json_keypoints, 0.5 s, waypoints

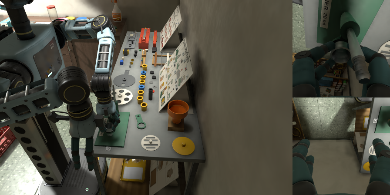R 404 -401 1147, 0 0 -100, 0 100 0, 112, tips 19 -66 131, 19 66 131, -19 66 131, -19 -66 131. L 383 -152 957, 4 -14 -99, 97 26 0, 20, tips 19 18 130, 19 -19 130, -19 -19 130, -19 19 130. Base. Camera 588 -749 1631, -5 77 -64, 100 6 0
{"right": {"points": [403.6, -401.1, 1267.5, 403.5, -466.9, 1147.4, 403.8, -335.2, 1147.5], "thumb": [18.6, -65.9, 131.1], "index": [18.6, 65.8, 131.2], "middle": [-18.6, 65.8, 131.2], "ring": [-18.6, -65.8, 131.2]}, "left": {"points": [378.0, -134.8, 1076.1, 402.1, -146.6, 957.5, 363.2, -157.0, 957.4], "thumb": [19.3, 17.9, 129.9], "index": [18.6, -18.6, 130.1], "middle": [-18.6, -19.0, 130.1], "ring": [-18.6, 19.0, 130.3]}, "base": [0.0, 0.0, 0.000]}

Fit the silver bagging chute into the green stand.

{"right": {"points": [404.0, -401.3, 1267.4, 404.2, -467.1, 1147.3, 404.3, -335.4, 1147.5], "thumb": [18.6, -65.8, 131.2], "index": [18.6, 65.7, 131.2], "middle": [-18.6, 65.7, 131.2], "ring": [-18.6, -65.7, 131.2]}, "left": {"points": [378.2, -134.4, 1076.4, 411.4, -144.5, 957.9, 354.6, -159.7, 957.8], "thumb": [18.2, 27.6, 130.9], "index": [18.6, -28.0, 131.1], "middle": [-18.6, -26.8, 131.2], "ring": [-18.6, 27.2, 131.3]}}
